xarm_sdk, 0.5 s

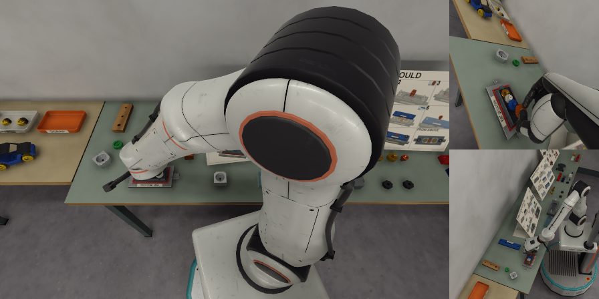R 431 258 840, 0 -12 -99, 97 25 -3, 0, tips 25 52 155, 26 78 157, 10 63 94, -14 60 83, -31 58 75. Camera 8 138 1523, 53 -16 -83, -28 -96 0
arm.set_servo_cartesian([431.4, 257.9, 839.7, -178.4, 6.9, 104.5])
arm.set_gripper_position(0)
arm.move_thumb(24.7, 52.3, 154.9)
arm.move_index(26.0, 78.5, 156.8)
arm.move_middle(9.6, 63.1, 93.9)
arm.move_ring(-14.0, 59.9, 83.0)
arm.move_little(-30.9, 58.0, 75.4)

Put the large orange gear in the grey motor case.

arm.set_servo_cartesian([431.4, 257.3, 833.2, -178.4, 6.7, 104.5])
arm.move_thumb(25.6, 55.8, 153.2)
arm.move_index(26.4, 76.3, 155.7)
arm.move_middle(9.5, 62.9, 93.5)
arm.move_ring(-14.1, 60.1, 82.3)
arm.move_little(-30.3, 58.0, 75.5)
